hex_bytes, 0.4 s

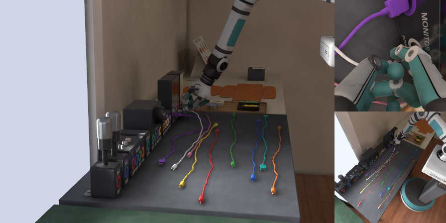R 88 481 2187, -49 87 9, -8 -15 99, 26, tips 0 16 122, 12 -4 147, 18 20 151, 16 -12 100, 23 8 78. Base. Camera 519, 0 21 98, 100 0 0

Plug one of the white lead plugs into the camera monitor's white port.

802801806800800800D5A8008008006D38037B476B7CA7F6800800800800800800800800800
